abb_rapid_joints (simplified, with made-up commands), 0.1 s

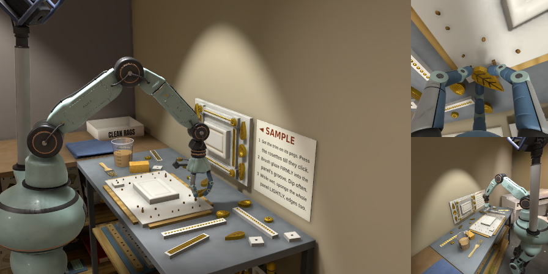R joints 14 42 92 -3 42 -44, 526 -152 69, -2 -6 -100, 84 54 -5, 32, tips 0 -22 146, 22 12 146, -21 12 147. Torso joints 316. Base. Camera -226 -1560 755, 47 84 -27, 88 -48 1
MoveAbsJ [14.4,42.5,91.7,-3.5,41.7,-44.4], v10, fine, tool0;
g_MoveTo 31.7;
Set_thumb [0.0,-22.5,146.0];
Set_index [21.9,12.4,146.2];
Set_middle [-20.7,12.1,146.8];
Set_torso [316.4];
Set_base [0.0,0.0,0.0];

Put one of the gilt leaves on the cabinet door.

MoveAbsJ [16.3,40.7,95.7,-3.1,40.4,-30.1], v200, fine, tool0;
g_MoveTo 16.7;
Set_thumb [0.0,-17.8,144.4];
Set_index [14.4,8.6,143.4];
Set_middle [-14.0,8.5,144.3];
Set_base [-0.1,-0.1,0.0];
